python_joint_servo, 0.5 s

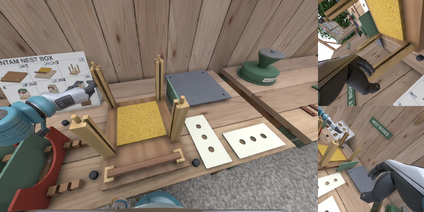R joints 122 99 -68 114 119 -82 -10, 356 -404 370, 20 14 -97, 80 55 25, 51, tips 15 14 124, 24 79 126, 6 80 125. L joints 69 92 -76 142 -13 -30 12, 494 297 235, 95 27 -16, -28 96 1, 33, tips 15 -23 124, 24 -71 126, 6 -71 125. Torso joints 291. Base. Head 0 48. Camera 154 -3 494, 67 0 -74, 0 -100 0
right.servo_j([2.125, 1.736, -1.194, 1.984, 2.074, -1.432, -0.183])
right.gripper.move(0.051)
right.move_thumb(0.015, 0.014, 0.124)
right.move_index(0.024, 0.079, 0.126)
right.move_middle(0.006, 0.080, 0.125)
left.servo_j([1.205, 1.599, -1.332, 2.475, -0.234, -0.518, 0.207])
left.gripper.move(0.033)
left.move_thumb(0.015, -0.023, 0.124)
left.move_index(0.024, -0.071, 0.126)
left.move_middle(0.006, -0.071, 0.125)
torso.move(0.291)
base.move(0.000, 0.000, 0.000)
head.move(0.000, 0.838)

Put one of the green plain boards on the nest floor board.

right.servo_j([2.124, 1.738, -1.197, 1.980, 2.074, -1.431, -0.190])
right.move_thumb(0.015, 0.013, 0.124)
right.move_index(0.024, 0.080, 0.126)
right.move_middle(0.006, 0.079, 0.126)
left.servo_j([1.206, 1.593, -1.330, 2.476, -0.224, -0.523, 0.196])
left.move_thumb(0.015, -0.022, 0.124)
left.move_index(0.024, -0.071, 0.125)
left.move_middle(0.006, -0.071, 0.126)
base.move(-0.043, 0.079, 0.217)
